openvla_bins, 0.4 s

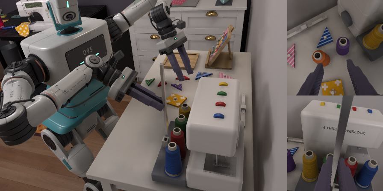R 57 31 833, 87 49 0, -32 57 -76, 13. L 170 -85 1018, 42 87 27, -64 49 -59, 53. Base. Camera 703, -11 -82 -56

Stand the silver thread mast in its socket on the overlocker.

127 132 124 128 128 128 0 128 128 128 128 128 128 105 128 128 128
